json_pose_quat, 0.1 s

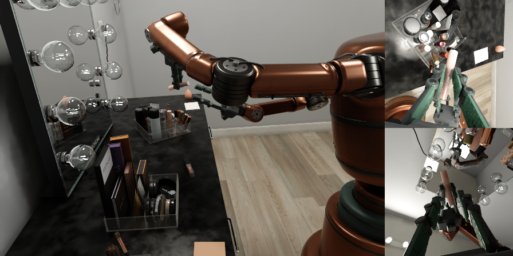R 679 293 180, 56 70 44, -34 69 -64, 40. L 732 361 235, 37 -31 -88, 30 -85 43, 18. Camera -116 1161 564, 63 -65 -42, -73 -68 -5
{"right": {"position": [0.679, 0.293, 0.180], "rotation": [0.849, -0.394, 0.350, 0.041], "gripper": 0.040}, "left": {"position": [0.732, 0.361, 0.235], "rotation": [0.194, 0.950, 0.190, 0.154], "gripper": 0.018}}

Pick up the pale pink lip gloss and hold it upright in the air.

{"right": {"position": [0.680, 0.297, 0.185], "rotation": [0.849, -0.394, 0.350, 0.040], "gripper": 0.038}, "left": {"position": [0.731, 0.361, 0.235], "gripper": 0.009}}
